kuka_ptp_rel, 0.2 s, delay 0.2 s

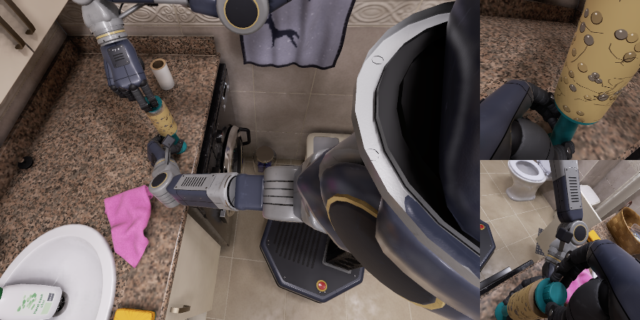R joints -15 65 7 26 27 -107 -113, 547 -6 1120, 0 0 -100, -64 77 0, 23, tips 14 28 124, 24 66 125, 6 67 126, -10 43 56, -22 41 51. L joints -34 23 52 44 56 -45 -39, 544 -4 927, 0 -79 -61, -100 1 0, 19, tips 15 -30 124, 23 -63 125, 6 -65 125, -10 -43 56, -22 -42 51. Torso joints 833. Base. Camera 157 291 1595, 23 -39 -89, -93 -35 -9

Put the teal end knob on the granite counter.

R: PTP_REL {A1 1.42, A2 -2.31, A3 1.27, A4 5.92, A5 0.13, A6 -1.33, A7 4.24}
R: GRIP(7.5)
L: GRIP(4.0)
